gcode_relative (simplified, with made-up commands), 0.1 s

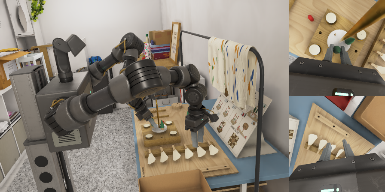R 589 -263 881, 0 0 -100, -70 -71 0, 37. L 440 64 830, 46 15 -88, 27 -96 -3, 23. Base. Camera 349 -1137 1407, 5 95 -32, 99 -8 -11

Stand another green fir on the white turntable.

T2 G91 G1 X0.0 Y0.0 Z-2.1 A0.0 B0.0 C0.0 S12.7
